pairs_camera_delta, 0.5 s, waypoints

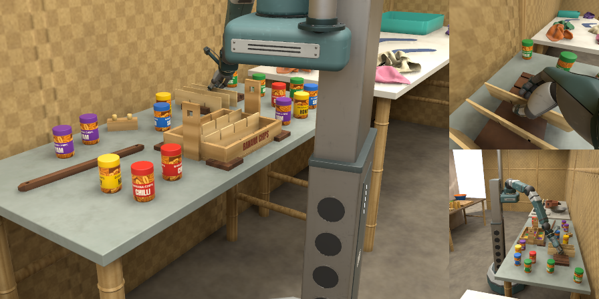R -47 -233 1962, -56 65 51, 51 -21 83, 26, tips 16 26 125, 21 67 125, 4 67 125. Base. Camera 572, -1 -93 -37

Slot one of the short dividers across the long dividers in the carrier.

position x=+0 y=+0 z=+0 rotation rx=+0.1 ry=-0.4 rz=-0.6 grip=-26 thumb thumb_x=+2 thumb_y=+21 thumb_z=-3 index index_x=-1 index_y=-22 index_z=-6 middle middle_x=+0 middle_y=-16 middle_z=-2 | base forward=+0 left=+0 turn_left=+0.0
